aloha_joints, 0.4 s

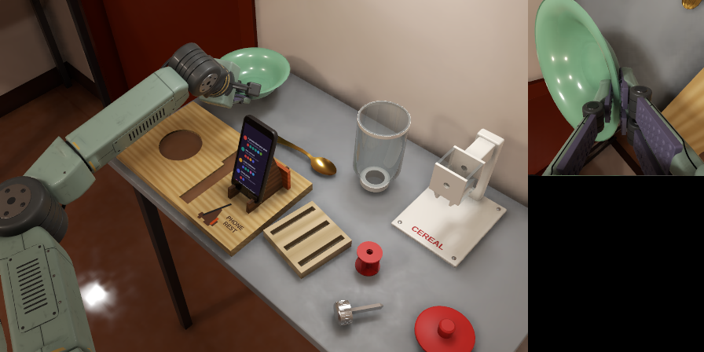R joints -67 93 82 79 108 62 60, 911 321 85, 64 17 -75, -72 -20 -66, 6. Torso joints 571. Base. Camera 209 -290 853, 52 42 -74, 58 -81 -5
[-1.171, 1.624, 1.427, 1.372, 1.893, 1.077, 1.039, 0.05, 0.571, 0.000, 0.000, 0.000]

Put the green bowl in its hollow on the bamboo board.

[-1.211, 1.658, 1.418, 1.447, 1.920, 1.113, 0.937, 0.00, 0.571, 0.000, 0.000, 0.000]
